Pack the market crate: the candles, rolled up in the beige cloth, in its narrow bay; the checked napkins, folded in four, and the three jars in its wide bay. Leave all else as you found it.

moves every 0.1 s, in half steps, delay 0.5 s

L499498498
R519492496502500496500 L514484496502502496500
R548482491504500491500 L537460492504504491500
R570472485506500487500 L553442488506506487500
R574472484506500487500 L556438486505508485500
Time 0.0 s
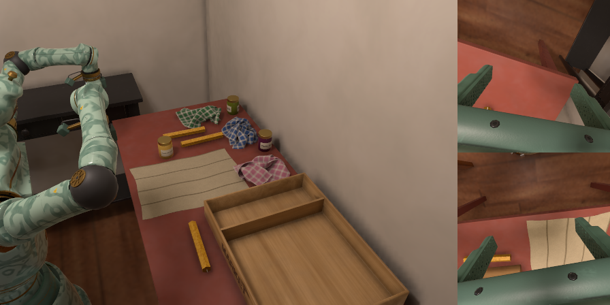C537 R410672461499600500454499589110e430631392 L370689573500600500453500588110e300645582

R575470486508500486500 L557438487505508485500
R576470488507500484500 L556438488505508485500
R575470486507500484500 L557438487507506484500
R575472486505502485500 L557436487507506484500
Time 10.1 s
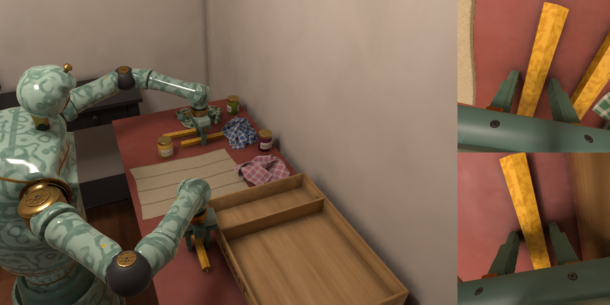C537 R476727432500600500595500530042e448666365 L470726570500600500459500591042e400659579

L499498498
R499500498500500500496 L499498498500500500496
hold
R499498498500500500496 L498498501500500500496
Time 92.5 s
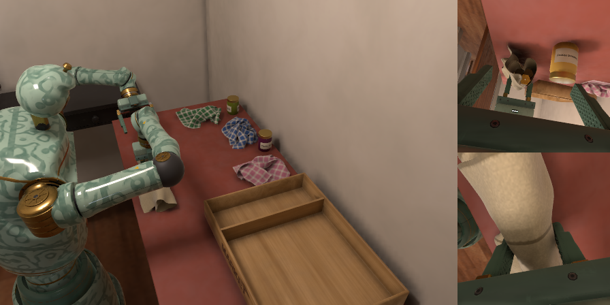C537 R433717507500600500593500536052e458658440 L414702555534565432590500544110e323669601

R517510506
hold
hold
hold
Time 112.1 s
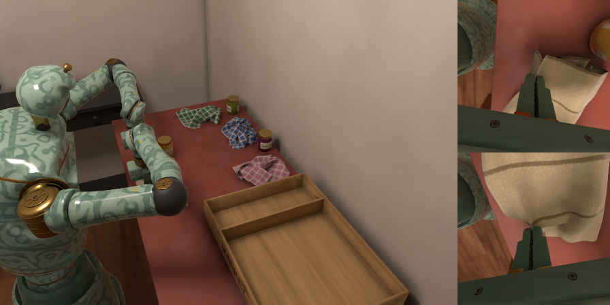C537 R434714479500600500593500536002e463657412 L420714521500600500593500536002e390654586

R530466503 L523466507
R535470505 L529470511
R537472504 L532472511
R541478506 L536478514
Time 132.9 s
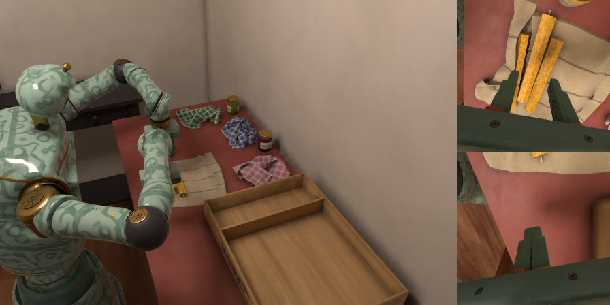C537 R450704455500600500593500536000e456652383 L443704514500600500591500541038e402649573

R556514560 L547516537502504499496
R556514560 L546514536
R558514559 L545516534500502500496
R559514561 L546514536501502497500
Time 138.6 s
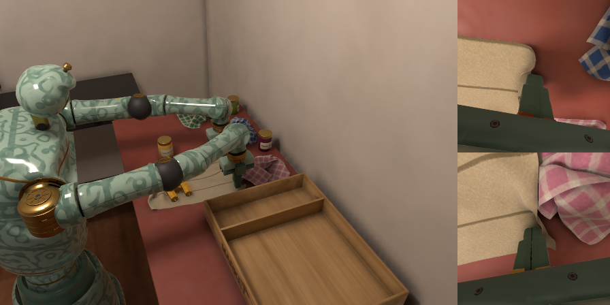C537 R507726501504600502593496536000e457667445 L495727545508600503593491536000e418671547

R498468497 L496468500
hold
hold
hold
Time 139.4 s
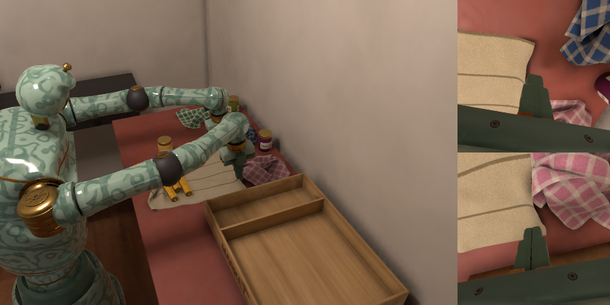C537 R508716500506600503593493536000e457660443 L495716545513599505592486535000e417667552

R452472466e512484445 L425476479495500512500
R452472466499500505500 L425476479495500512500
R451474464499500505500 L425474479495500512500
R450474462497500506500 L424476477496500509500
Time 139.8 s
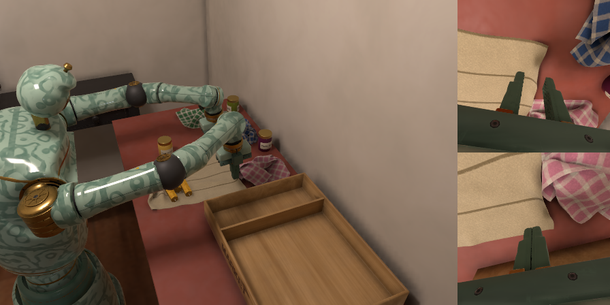C537 R502712496506600502593494536000e460656433 L486713543510599504593489536038e412664562

R450482458499500505500 L427484478497500506500
R448490451 L429494477
R448496447 L429498474499498503500
R448494447 L428498472
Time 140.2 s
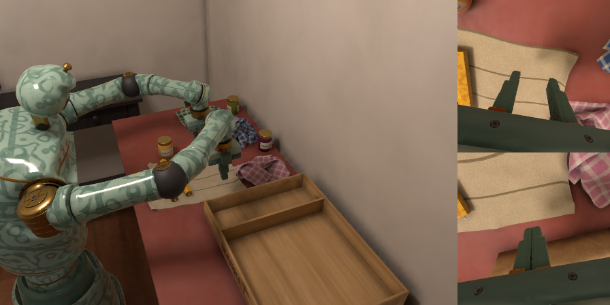C537 R492707488503600501593497536000e462653421 L471708539503600501593496536038e406660571

R446494448 L428498475499496503500
R446496448 L429500477
R445496446 L429500477499498503500
R450496450 L433500477499498503500
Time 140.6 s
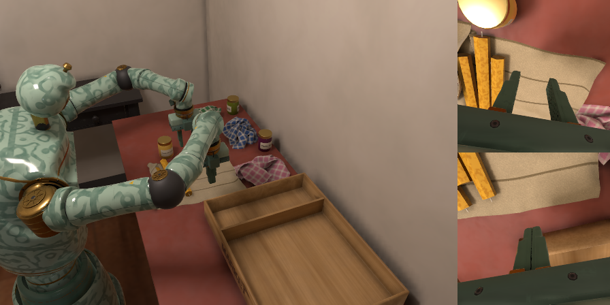C537 R482705479501600500593499536000e462651409 L457706534501600500593499536038e400657578

R467496468 L456500484
R487498486
L496500500
hold
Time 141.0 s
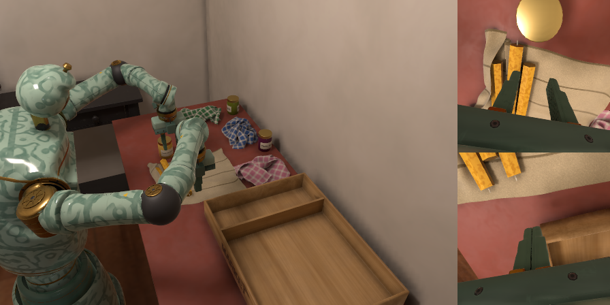C537 R473704470501600500593499536000e461651399 L445706530501600500592499538038e395655582

R497498499 L497502499500500500496
L499522503500498500500
L500546507500496500500
L498558508500496500500
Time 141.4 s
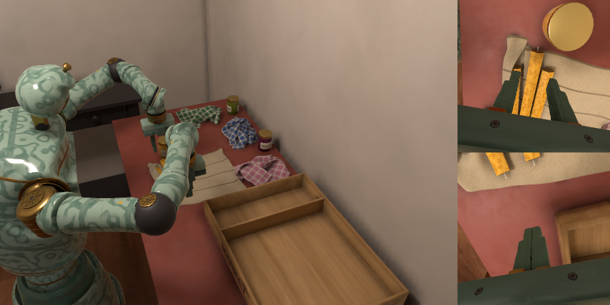C537 R467704464500600500593500536000e459651392 L437706527500600500592500539038e393653584

L498556508500496500500
L498540504
L498526501
L499516498
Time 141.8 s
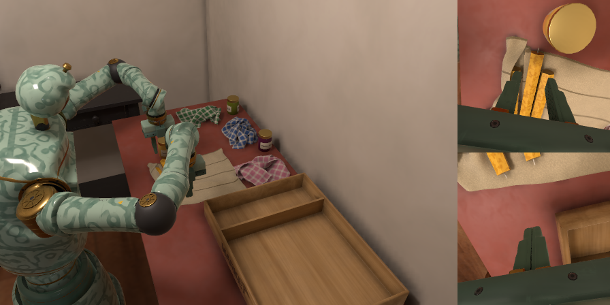C537 R467703464500600500593500536000e459651392 L437711528500600500592500540034e393656585

L499516498
L500516500
L498516501
L498516501
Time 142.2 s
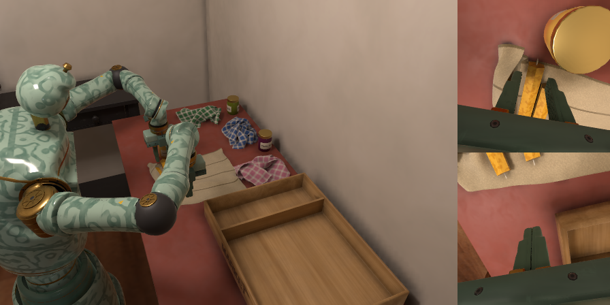C537 R467703464500600500593500536000e459651392 L437720529500600500591500542034e392662586

L499514498
L499508498
hold
hold
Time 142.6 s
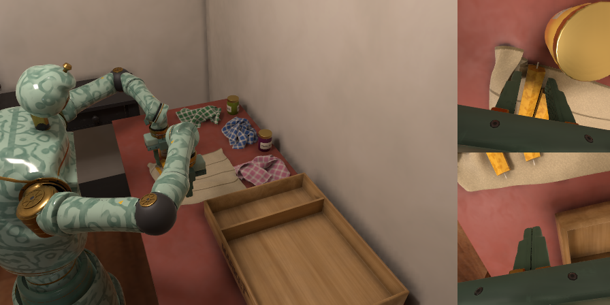C537 R467703464500600500593500536000e459651392 L437724529499600500591500542034e393665586

L500498500499500498493
hold
hold
hold
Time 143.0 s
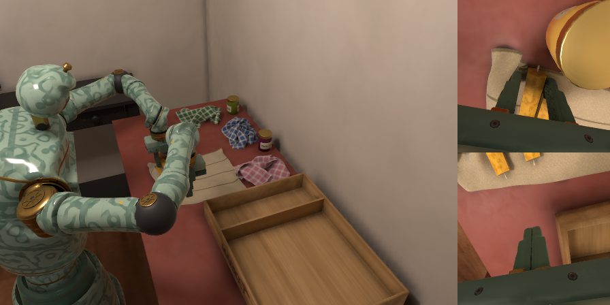C537 R467703464500600500593500536000e459651392 L437726529500600500591500542034e393666586

hold
L498500501500500500493
hold
hold
hold
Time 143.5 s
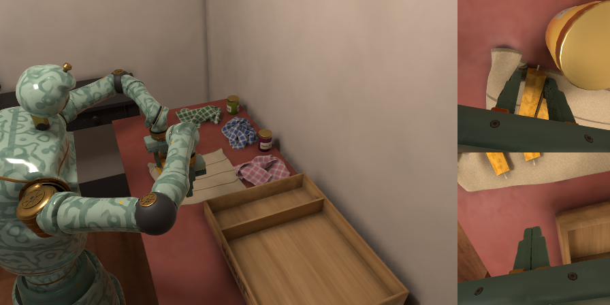C537 R467703464500600500593500536000e459651392 L437726529500600500591500542034e393666586

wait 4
L500502500
hold
hold
hold
L498494501
L497484499
L499478498
L499478498
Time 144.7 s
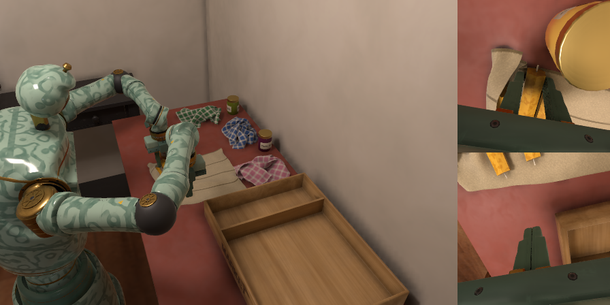C537 R467703464500600500593500536000e459651392 L437726529500600500591500542028e392666586

L500478500
L500478500
L498478501
L497480499
L499486498
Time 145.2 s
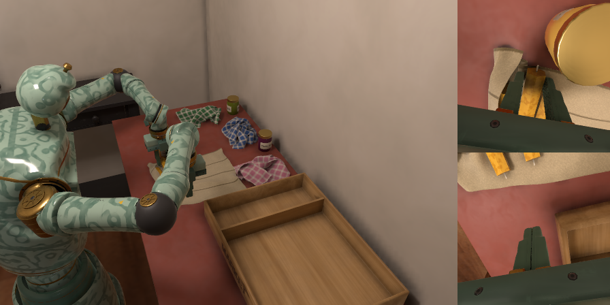C537 R467703464500600500593500536000e459651392 L437723529500600500591500542028e392664586

hold
hold
hold
L506480510
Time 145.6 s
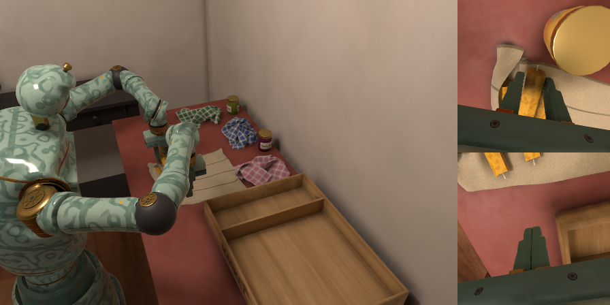C537 R467703464500600500593500536000e459651392 L437718529500600500591500542028e392661586

L516460523
L522448529
L521450527
L521450527
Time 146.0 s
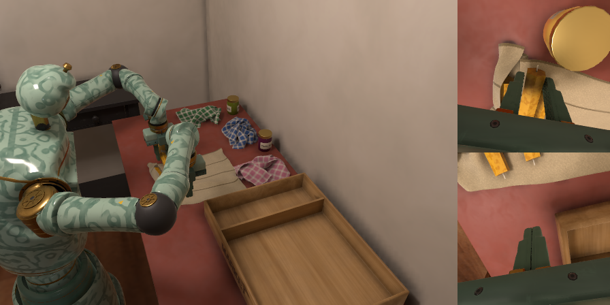C537 R467704464500600500593500536000e459651392 L437717529500600500591500542028e392660586

L520454530
L512468544
L503482561
L499492570500502500500
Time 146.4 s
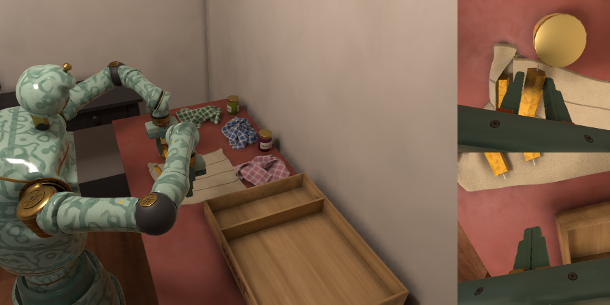C537 R467703464500600500593500536000e459651392 L441710534500600500591500542028e391656586

L500492572
L499492570502504499500
L499492570
L499492570502502499500
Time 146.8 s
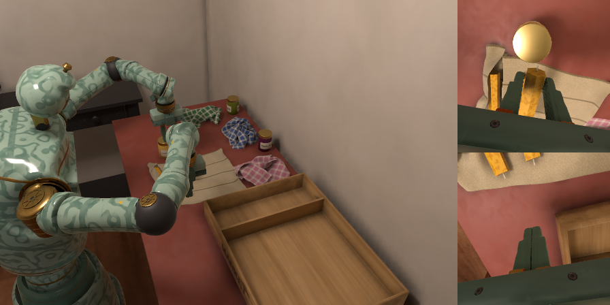C537 R467703464500600500593500536000e459651392 L444702540500600500591500542028e389653587

L499490570500502500500
L498492568500504500500
L498492568
L499492570502502499500
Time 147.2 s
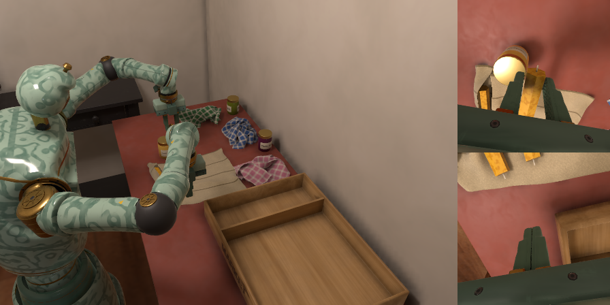C537 R467704464500600500593500536000e459651392 L444701557500600500592500540028e381655592

L501492569502502499500
L499492570
L500492563500502500500
L499494542
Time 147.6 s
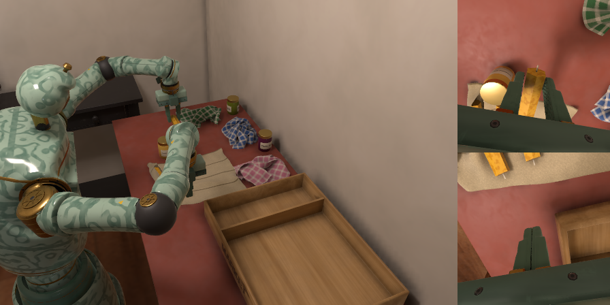C537 R467703464500600500593500536000e459651392 L444699569500600499592500538028e378656594

hold
hold
hold
hold
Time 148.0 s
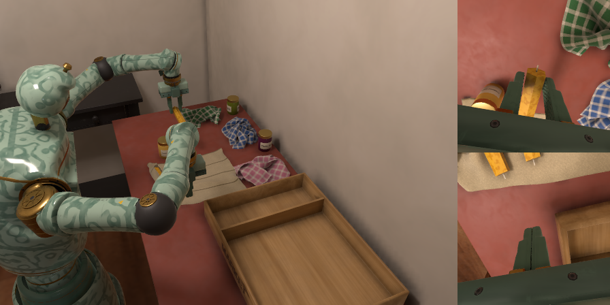C537 R467703464500600500593500536000e459651392 L445698584500600500593500537028e375657596

hold
L499496498
hold
hold
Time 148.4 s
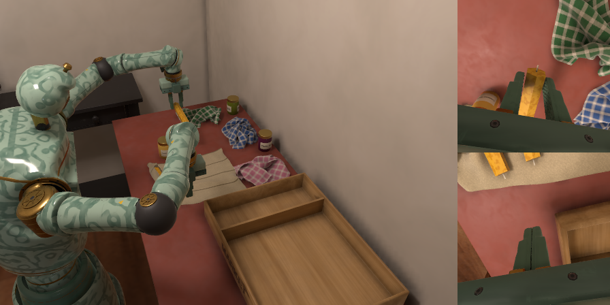C537 R467703464500600500593500536000e459651392 L445698589500600500593500536028e374658596

hold
R488502530500500500540
R476506563500498500540
R469510581500496500540
R469510581500496500513
R469508578502496499500
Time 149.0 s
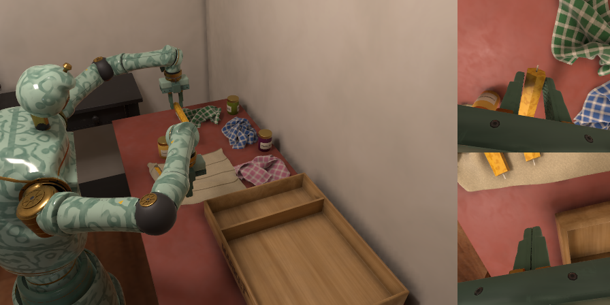C537 R467703464500600500593500536000e459651392 L445697589500600500593500536028e374657596

R472508579502496499500
R470508580502496499500
R470508580502496499500
R469508578502496499500
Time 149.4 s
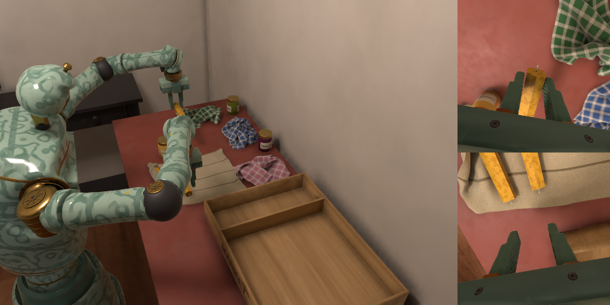C537 R462705479500600499593501538042e462651407 L445697589500600500593500536028e374657596

R472508572502496499500
R482504545
R494502517
hold
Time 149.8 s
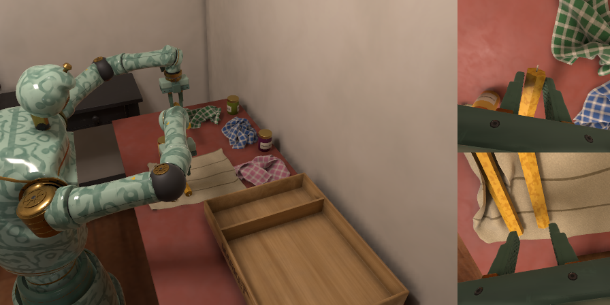C537 R456707495500600499592500540042e461652423 L445697589500600500593500536028e374657596

hold
hold
hold
R501518502
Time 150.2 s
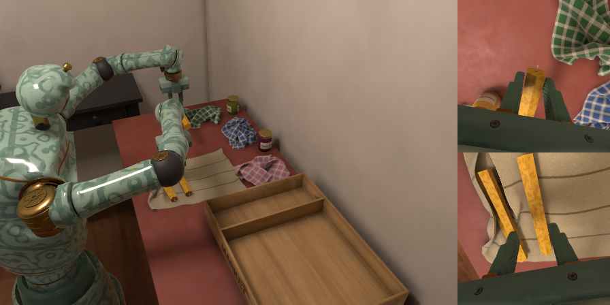C537 R453708506500600500591500542042e459653433 L445698589500600500593500536028e374657596

R504536507
R505548509
R505546509500498500500
R502542503
R500536500
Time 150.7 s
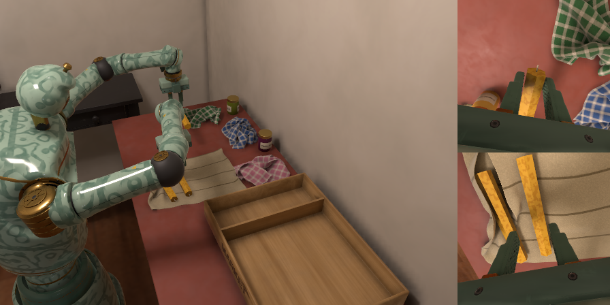C537 R453709506500600500591499542042e460654433 L445697589500600500593500536028e374657596

R499534498
R497530499
R498518501
R500506500
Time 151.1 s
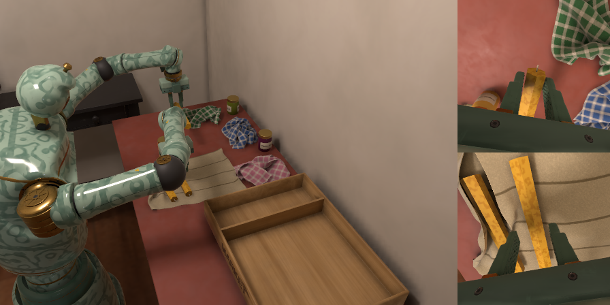C537 R454717507500600500591500542042e460658435 L445698589500600500593500536028e374657596

hold
hold
L499498498
R497498499500500500496
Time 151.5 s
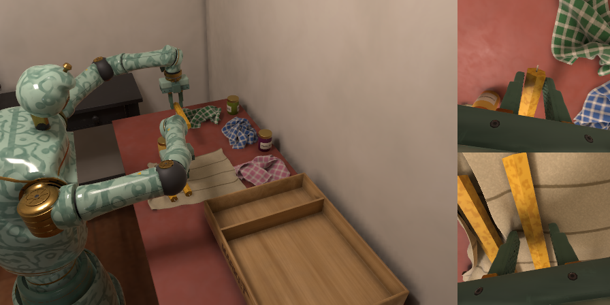C537 R454725507500600500590500543042e460663436 L445697589500600500593500536028e374657596

hold
R499498498500500500496
R500500500500500500496
R500500500500500500496
R497498499500500500496
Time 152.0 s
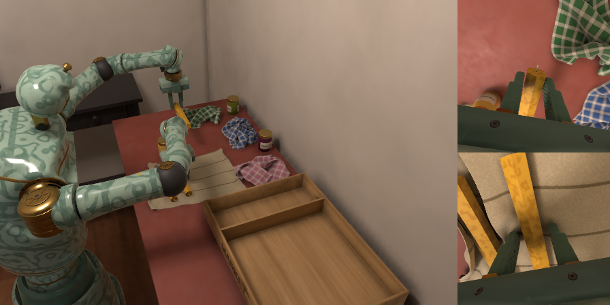C537 R454726508500600500590500543042e460663436 L445697589500600500593500536028e374657596

R497498499500500500496
R499498498500500500496
R500500500500500500496
hold
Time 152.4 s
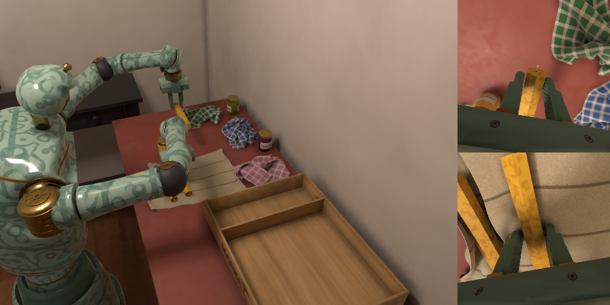C537 R454726507500600500590500543034e460663436 L445697589500600500593500536028e374657596

R499500498500500500496
R499500498
hold
hold
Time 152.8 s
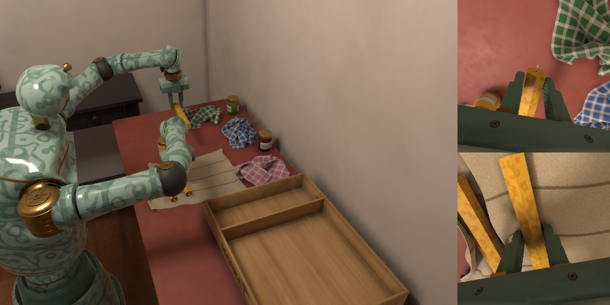C537 R454726508500600500590500543028e460663436 L445697589500600500593500536028e374657596

hold
R503486501
R505472501
R508462502
R511464503
R530478508500504500500
R555492514500508500500
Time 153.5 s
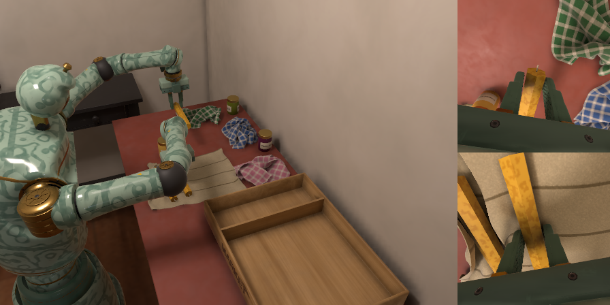C537 R454726507500600500590500543027e460663436 L445697589500600500593500536028e374657596

R568502518500510500500
R566504517499510498500
R542508512501506497500
R519514505
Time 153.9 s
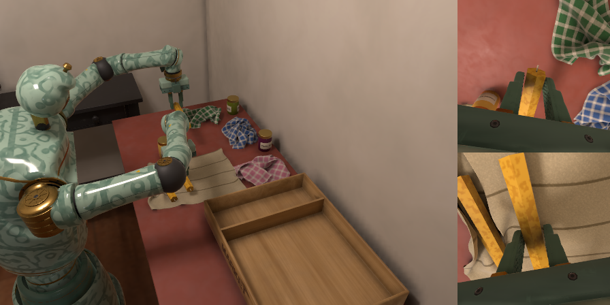C537 R457719508500600500591500543027e460659436 L445697589500600500593500536028e374657596

R507520500e503522501
R505520501
R504520502
R504516502
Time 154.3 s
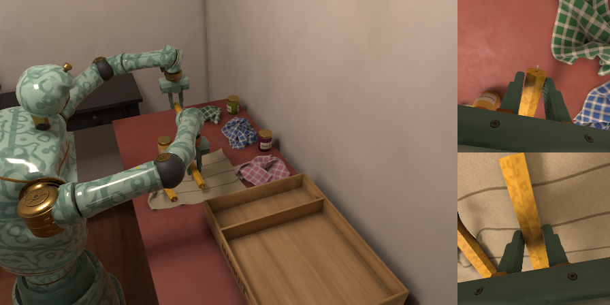C537 R470719512499600499593501536027e458660441 L445697589500600500593500536028e374657596

R502510499
hold
hold
hold
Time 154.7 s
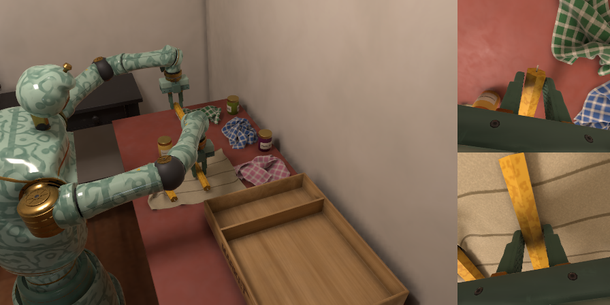C537 R472724512500600500593500536027e458663441 L445697589500600500593500536028e374657596

R498500501500500500512
hold
hold
R499498498
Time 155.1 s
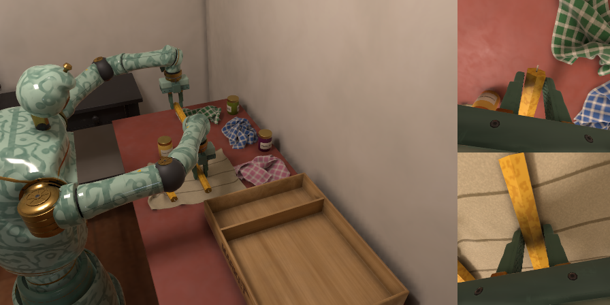C537 R472726512500600500593500536027e458664441 L445697589500600500593500536028e374657596

hold
hold
hold
R499480498
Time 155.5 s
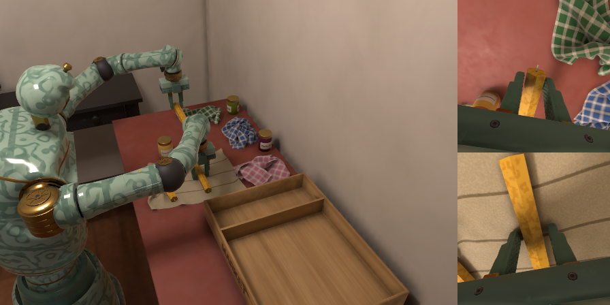C537 R472726513500600500593500536039e458664442 L445697589500600500593500536028e374657596

R499460498
R496450498
R491454493
R470468476500496500500
R447482457500494500500
R431490445500492500500
R428490445500490500500
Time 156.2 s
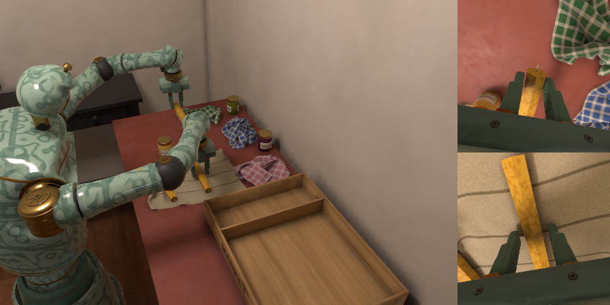C537 R472721512500600500593500536039e458661441 L445697589500600500593500536028e374657596

R427490443498490501500
R431494445499490503500
R438512453499492503500
R449530465499494503500
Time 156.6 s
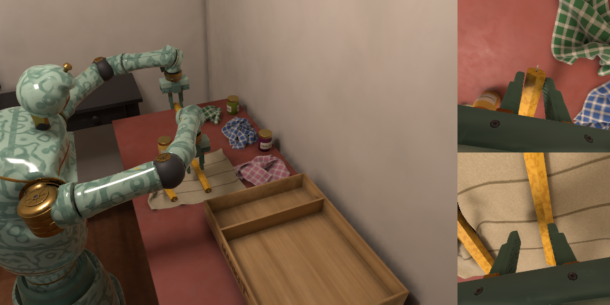C537 R466715508501600500592499538039e460657435 L445698589500600500593500536028e374657596

R470534480
R489528493
R497524499
R497524499
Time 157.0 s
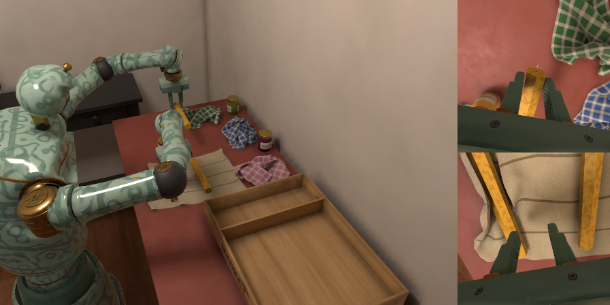C537 R450714496501600501589499545039e462656423 L445697589500600500593500536028e374657596

R499524498
R499522498
R500514500
hold
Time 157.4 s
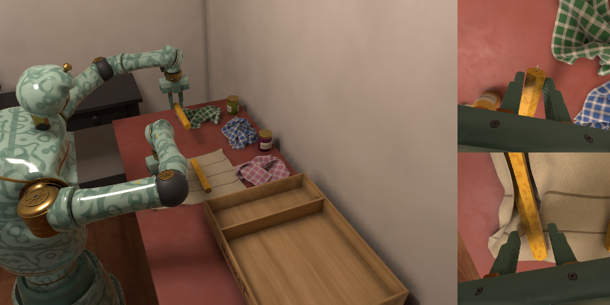C537 R445720492500600500588500547039e463660422 L445697589500600500593500536028e374657596

hold
hold
hold
R499498498499500498495
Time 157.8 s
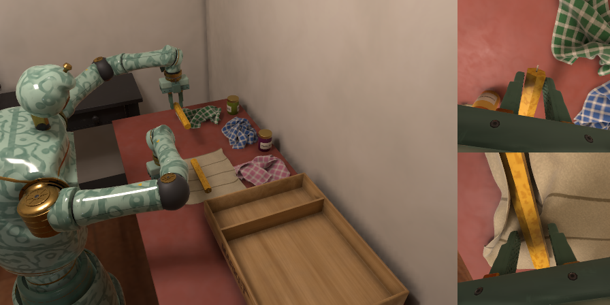C537 R445725492500600500588500547039e463663422 L445697589500600500593500536028e374657596

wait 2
R497500499500500500495
hold
R500498500500500500495
R500498500
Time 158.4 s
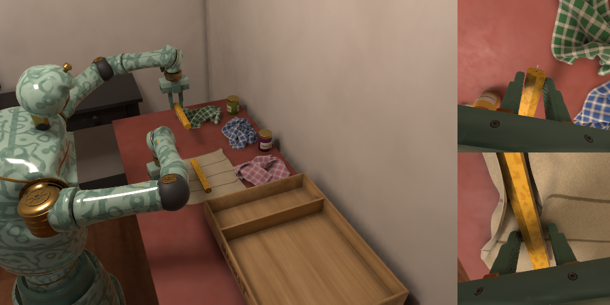C537 R445725492500600500588500547034e463662422 L445697589500600500593500536028e374657596

R500498500500500500495
hold
R499498498500500500495
hold
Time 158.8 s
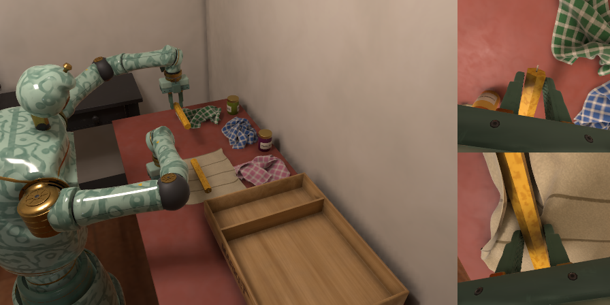C537 R445726492500600500588500547028e463663423 L445697589500600500593500536028e374657596

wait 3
R500494500
R503488501
R504484502
R504482502
R504482502
R504482502
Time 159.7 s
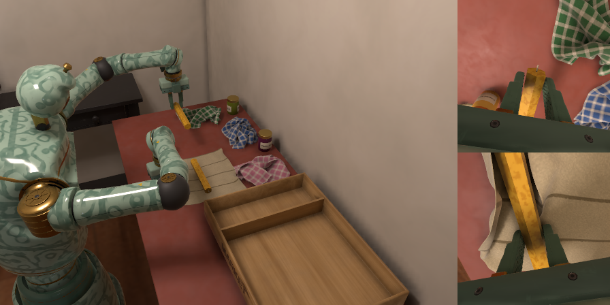C537 R445725492500600499588500547027e463662423 L445697589500600500593500536028e374657596

R508480502
R514474504
R517470506
R518474508
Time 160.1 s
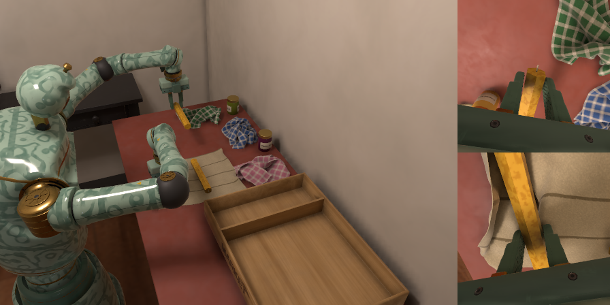C537 R446722493500600499588500547027e463660423 L445697589500600500593500536028e374657596

R537486516502506499500
R560498523502514499500
R571506526500518500500e499514522
R568506525500516500500
